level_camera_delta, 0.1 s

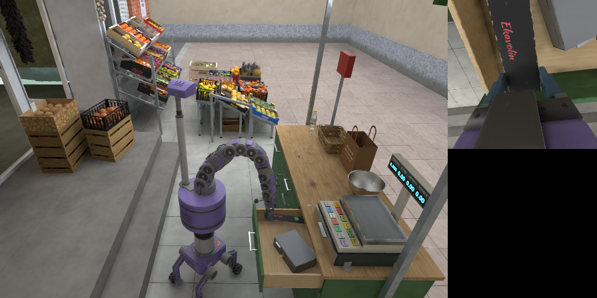R 319 1431 1413, 8 100 -4, 7 -5 -100, 70. Base. Camera 1589, 0 53 85, 100 0 0

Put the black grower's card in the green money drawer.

R537536503500500496498 B500500500
